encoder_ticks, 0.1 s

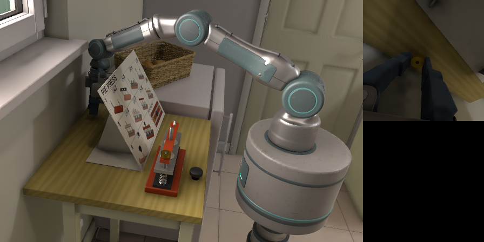R joints 14 65 54 11 59 -45, 763 -140 41, 8 16 -98, -43 90 11, 28. Torso joints 170. Base. Camera 348 1070 710, 5 -88 -47, -99 -11 11
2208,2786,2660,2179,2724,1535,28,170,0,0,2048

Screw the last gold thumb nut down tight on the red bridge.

2256,2801,2579,2189,2813,1592,19,170,0,0,2048
